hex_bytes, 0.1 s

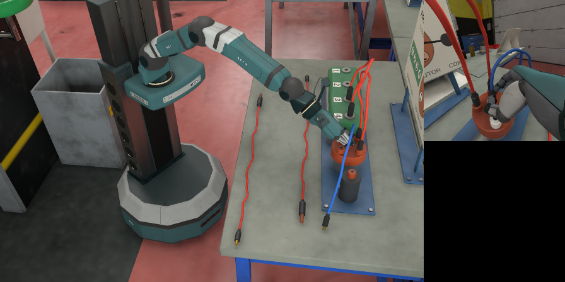R 347 906 976, 71 70 4, 12 -7 -99, 4, tips 19 32 108, 18 56 111, 6 45 62. Base. Camera 1029, -5 67 74, 100 8 0

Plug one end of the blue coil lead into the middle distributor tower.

800800800800800800FFF800800800800800800800800800800800800
